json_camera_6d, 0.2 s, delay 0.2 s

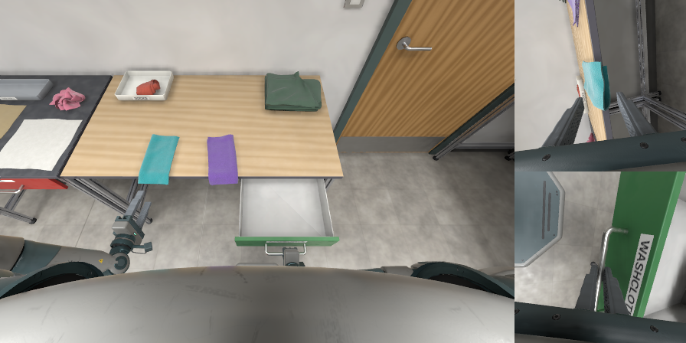R 115 333 852, 0 3 100, 0 -100 3, 12. L -454 112 842, -1 -71 70, 0 70 71, 62. Base. Head 0 60. Camera 1609, 0 -50 -87
{"right": {"position": [0.115, 0.333, 0.852], "rotation": [-1.000, 0.004, 0.000, -0.004, -1.000, 0.028], "gripper": 0.012}, "left": {"position": [-0.454, 0.112, 0.842], "rotation": [1.000, -0.003, 0.005, -0.001, 0.705, 0.709], "gripper": 0.062}, "base": [0.000, 0.000, 0.000], "head": [0.001, 1.045]}

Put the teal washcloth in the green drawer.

{"right": {"position": [0.115, 0.353, 0.841], "rotation": [-1.000, -0.003, 0.000, 0.003, -0.999, 0.037], "gripper": 0.006}, "left": {"position": [-0.454, 0.112, 0.842], "rotation": [1.000, -0.003, 0.005, -0.001, 0.705, 0.709], "gripper": 0.062}, "base": [0.000, 0.000, 0.000], "head": [0.001, 1.045]}
